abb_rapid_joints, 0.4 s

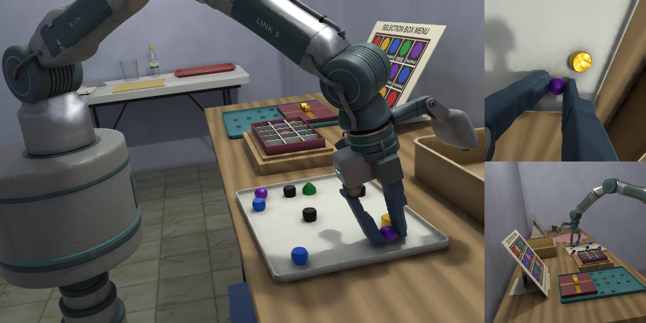R joints 59 60 65 12 45 41, 446 -623 23, 22 -7 -97, 92 -31 23, 24. Torso joints 157. Base. Camera -7 -1086 376, 39 86 -33, 89 -44 -11
MoveAbsJ [59.2,60.0,65.1,12.4,45.1,41.3], vmax, fine, tool0;
g_MoveTo 24.3;
Set_torso [156.6];
Set_base [0.0,0.0,0.0];

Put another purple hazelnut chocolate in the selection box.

MoveAbsJ [57.6,51.7,70.3,11.4,47.9,44.0], vmax, fine, tool0;
g_MoveTo 20.5;
Set_base [0.1,0.2,0.0];
